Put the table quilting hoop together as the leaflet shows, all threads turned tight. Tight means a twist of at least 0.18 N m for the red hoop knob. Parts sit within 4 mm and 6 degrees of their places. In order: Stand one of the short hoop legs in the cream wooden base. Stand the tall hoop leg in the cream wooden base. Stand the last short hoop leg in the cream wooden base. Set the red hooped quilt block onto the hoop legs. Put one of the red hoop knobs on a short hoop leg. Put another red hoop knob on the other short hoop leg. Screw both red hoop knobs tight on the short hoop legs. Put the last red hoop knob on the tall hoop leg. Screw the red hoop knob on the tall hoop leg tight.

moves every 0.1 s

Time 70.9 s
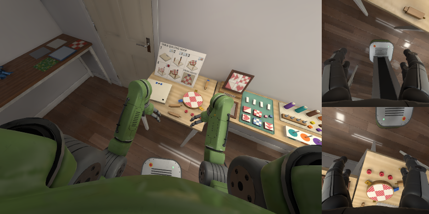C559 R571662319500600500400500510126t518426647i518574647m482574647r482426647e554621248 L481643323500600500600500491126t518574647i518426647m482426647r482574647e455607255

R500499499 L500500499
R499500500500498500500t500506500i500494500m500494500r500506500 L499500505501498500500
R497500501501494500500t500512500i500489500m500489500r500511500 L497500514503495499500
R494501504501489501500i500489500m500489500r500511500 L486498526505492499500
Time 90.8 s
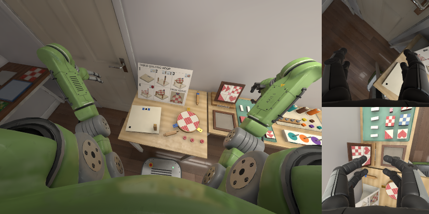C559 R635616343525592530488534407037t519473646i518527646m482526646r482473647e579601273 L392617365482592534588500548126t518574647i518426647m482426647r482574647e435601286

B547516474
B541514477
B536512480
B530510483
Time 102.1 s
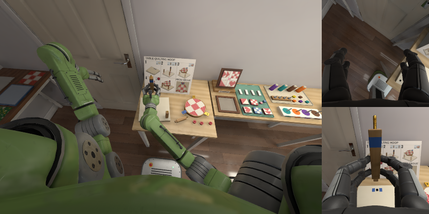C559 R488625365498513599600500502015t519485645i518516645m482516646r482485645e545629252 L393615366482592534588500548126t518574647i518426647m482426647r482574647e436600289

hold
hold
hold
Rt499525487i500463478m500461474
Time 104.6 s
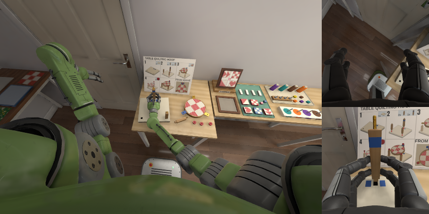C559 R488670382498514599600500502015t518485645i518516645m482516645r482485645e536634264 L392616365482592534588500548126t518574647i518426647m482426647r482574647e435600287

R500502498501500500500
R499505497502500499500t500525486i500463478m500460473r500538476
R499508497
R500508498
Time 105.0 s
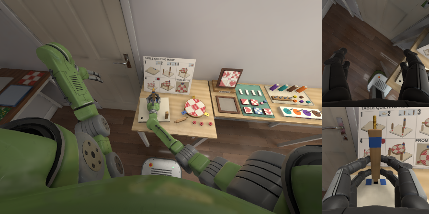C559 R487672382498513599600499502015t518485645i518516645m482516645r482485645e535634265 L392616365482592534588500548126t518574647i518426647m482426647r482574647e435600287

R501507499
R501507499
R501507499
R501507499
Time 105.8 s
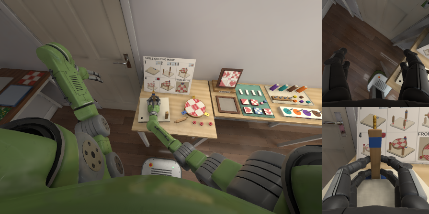C559 R487679382498512599600499502015t518485645i518516645m482516645r482485645e533634267 L392616365482592534588500548126t518574647i518426647m482426647r482574647e435600287

hold
hold
hold
Rt500513494i500479491m500477489r500521490 L502499506497501500500t500494500i500506500m500506500r500494500
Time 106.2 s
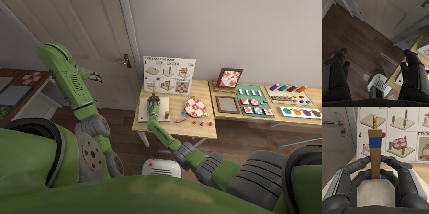C559 R487679382498513599600499502015t518485645i518516645m482516645r482485645e532634268 L392616365482592533588500548126t518574647i518426647m482426647r482574647e435600287

Rt500499500i500499500m500499500r500501500 L504499514493503499500t500489500i500511500m500511500r500489500
R501499498i500501500m500501500r500499500 L509500524488505498500t500488500i500512500m500512500r500488500
Rt500499500i500502500m500501500r500499500 L516501530486507498500t500491500i500511500m500511500r500489500
R501499496t500499500i500502500m500501500r500499500 L525500533485508498500t500493500i500511500m500511500r500489500
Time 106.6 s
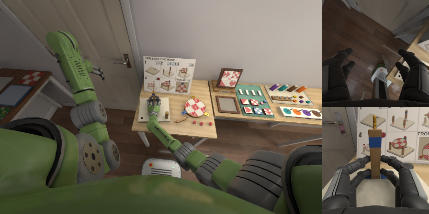C559 R488679382498513599600499502020t519482645i518519646m482519646r482482646e533634267 L397616376486597518591505540104t518560647i518440647m482440647r482560647e434590299

R501498493t500498500i500502500m500502500r500498500e501502498 L532501532485509497500t500495500i500511500m500511500r500489500e505461538
R501497488t500490500i500509500m500509500r500490500e504504492 L539502530486510496500t500495500i500511500m500511500r500489500
R501496483t500490501i500509500m500511500 L543504527487510495500t500494500i500511500m500511500r500489500
R501494478501500500500m500508500 L549506524487511495500t500493500i500511500m500511500r500489500
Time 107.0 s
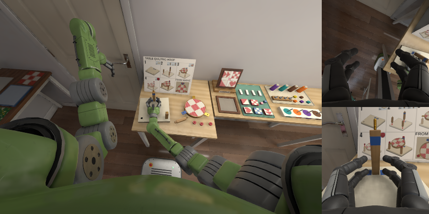C559 R487678376498513599600499502037t519473646i518526646m482527646r482474646e535636263 L413618388494600497596507526083t518553647i518453647m482453647r482546647e436575314

R502489476501501501500r500496501 L555507523488513494500t500492500i500511500m500511500r500489500
R509477482500503502500 L560510519489514493500t500491500i500512500m500512500r500488500
R516464490500507504500t500499500e509502490 L563513515490515493500t500491500i500512500m500512500r500488500e524495532
R528454500499514507500e508497493 L565515509491515493500t500491500i500512500m500512500r500488500e526501526
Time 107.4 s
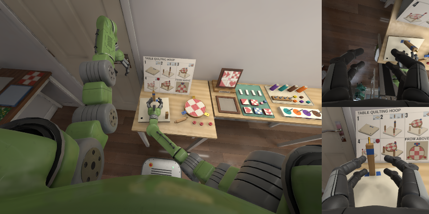C559 R492667370504513599600503495041t519471646i518528646m482529646r482471647e540637255 L437623395500598481600501505059t518542647i518467647m482467647r482533647e444566329

R538450506497520510500 L566516504493515493500t500491500i500505500m500505500r500495500
R545449507495523512500 L565517499495516493500t500488500i500505500m500505500r500495500
R550452506494523513500 L564519494496516493500t500492500i500501500m500501500r500499500
R554457503493523513500 L563519488497517494500t500490497i500517495m500517495r500483495
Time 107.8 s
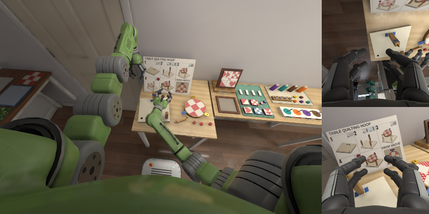C559 R511648373531524592592518465041t519471646i518528646m482529646r482471647e542635255 L464631395504596472598491482042t518531647i518472647m482472647r482528647e457566335

R558461501492524512500 L562519484498517495500t500498500i500501500m500501500r500499500
R561466498491524512500 L562522479499517495500t500493499i500508498m500508498r500492498
R563470496490523513500 L559523475501517495500t500499501i500493502m500493502r500507502
R565476494490522514500 L556524471502518495500
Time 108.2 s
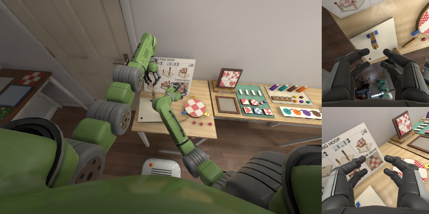C559 R537635372551543574572526436041t519471646i518528646m482529646r482471647e542630260 L489640387503595470590485458032t518525646i518478646m482478646r482522646e470574331

R567480491489522514500 L554524468502519496500
R568487488489521514500 L552524465502519497500
R568492486489520514500 L550525463504518498500t500501500
R568498484489519515500 L547527460505519499500
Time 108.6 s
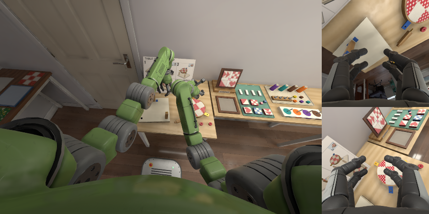C559 R564632367557564551545527415041t519471646i518528646m482529646r482471647e545625267 L511651373498597475574484435037t518527646i518474647m482474647r482526647e481587319

R568503483490518515500e510493513 L544528458505519499500e520527466
R567508482491517515500 L542530455506519500500
R565512481492515515500 L539531454507519501500
R563517480494514515500 L536532453507520502500
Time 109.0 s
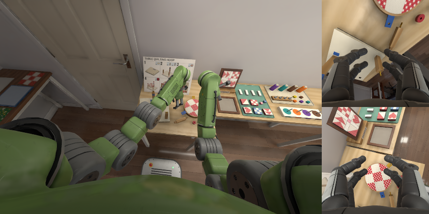C559 R592637359550582529519522405041t519471646i518528646m482529646r482471647e553622273 L528664355491598485553492416037t518527646i518474647m482474647r482526647e488600303

R561521480496512514500 L532532454507519502500
R560526479498511514500 L528531461506514501500
R558529479500510513500 L524530470504509501500
R555533480502509512500 L518524482
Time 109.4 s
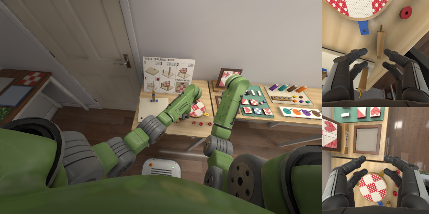C559 R616648351536591521500522402041t519471646i518528646m482529646r482471647e564622274 L539677342486599495536500407037t518527646i518474647m482474647r482526647e492609291

R553535481504508510500 L512518491
R546533481506506508500 L506511496500500499500
R535529483508504507500 L501505498
R520520487508502504500 L499501498
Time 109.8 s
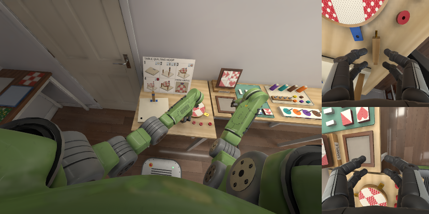C559 R634662344525593526489529405041t519471646i518528646m482529646r482471647e572626270 L542682340486599495536500407037t518527646i518474647m482474647r482526647e494611290

R508510490507502502500
R501502495 L498499499
hold
R499499500
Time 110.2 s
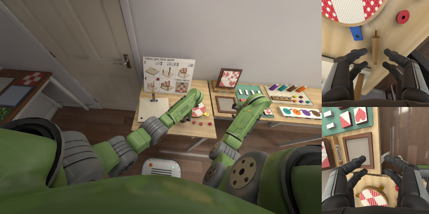C559 R635664343525592530487534407041t519471646i518528646m482529646r482471647e572628267 L542682340487599495536500407037t518527646i518474647m482474647r482526647e494611291

hold
hold
hold
R497498499 L497499498
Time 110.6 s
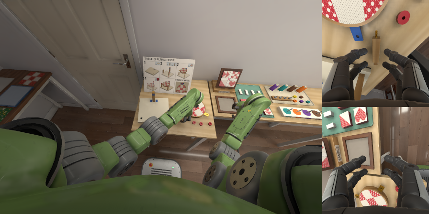C559 R635664343525592530487534407041t519471646i518528646m482529646r482471647e572628267 L542682340487599495536500407037t518527646i518474647m482474647r482526647e494611290

hold
R497498499 L497500499
hold
hold
